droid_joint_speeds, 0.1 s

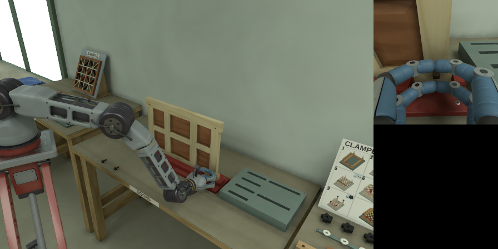R joints 124 93 60 -65 -65 115, -102 -748 62, 38 -90 -19, -92 -39 0, 0, tips 19 -8 130, 18 5 130, -18 6 130, -18 -6 131. Torso joints 587. Base. Camera -993 -146 872, 79 -42 -45, -46 -89 1

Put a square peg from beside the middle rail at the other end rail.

[0.00, 0.00, 0.00, 0.00, 0.00, 0.00, 1.00, 0.000, -0.014, -0.001, 0.000, 0.009, 0.003, 0.000, 0.015, 0.003, 0.000, -0.018, 0.005, 0.000, 0.000, 0.000, 0.00]
